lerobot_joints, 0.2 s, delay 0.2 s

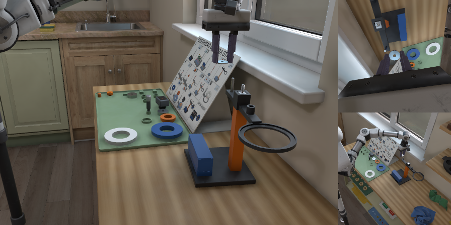R joints -44 109 90 82 71 93 -135, 810 17 305, -1 0 -100, -99 -11 1, 29. Torso joints 682. Base. Camera 630 -788 492, 5 92 -39, 100 -5 1
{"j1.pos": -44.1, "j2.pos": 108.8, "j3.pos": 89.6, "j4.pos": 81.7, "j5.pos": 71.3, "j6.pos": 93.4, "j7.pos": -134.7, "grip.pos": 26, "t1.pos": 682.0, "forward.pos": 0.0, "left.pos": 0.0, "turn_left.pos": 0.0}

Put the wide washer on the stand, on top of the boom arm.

{"j1.pos": -31.4, "j2.pos": 108.1, "j3.pos": 91.9, "j4.pos": 70.6, "j5.pos": 72.1, "j6.pos": 94.2, "j7.pos": -133.6, "grip.pos": 0, "t1.pos": 681.9, "forward.pos": -0.2, "left.pos": 0.2, "turn_left.pos": 0.0}
